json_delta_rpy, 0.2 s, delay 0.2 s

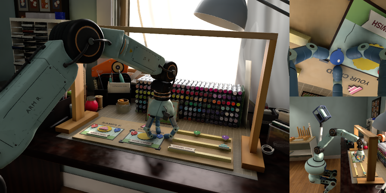R 545 -228 13, 0 0 -100, 8 100 0, 33, tips 0 -25 132, 21 12 132, -21 12 132. Base. Camera -275 -432 408, 91 30 -28, 32 -95 4

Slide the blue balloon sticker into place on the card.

{"arm": {"grip": 0.05, "thumb": {"thumb_x": 0.0, "thumb_y": 6.7, "thumb_z": -1.7}, "index": {"index_x": -7.7, "index_y": -4.0, "index_z": -2.7}, "middle": {"middle_x": 7.3, "middle_y": -4.1, "middle_z": -2.6}}}
